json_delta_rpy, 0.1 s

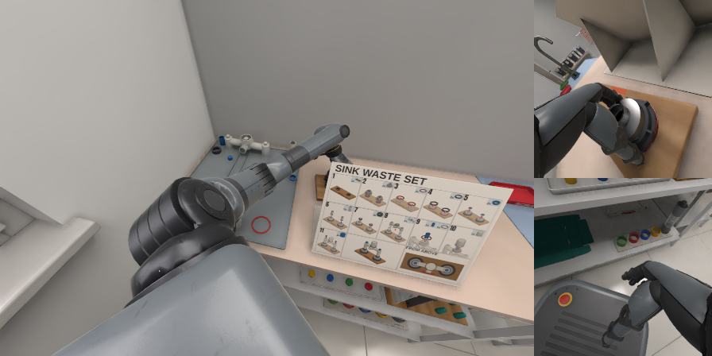R 190 -66 437, -37 37 -85, 90 -9 -43, 96, tips 17 -13 122, 29 106 123, 6 107 125, -18 107 121. L 647 301 858, 5 -4 -100, -25 97 -5, 90, tips 19 10 123, 28 -99 125, 6 -93 124, -13 -40 64. Base. Head 54 46. Camera 95 65 1420, 41 56 -72, 81 -59 0

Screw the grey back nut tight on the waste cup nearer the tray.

{"left": {"position": {"x": 4.2, "y": 1.8, "z": 8.1}, "rotation": {"roll": -0.5, "pitch": -0.7, "yaw": 3.5}, "grip": 0.78}}
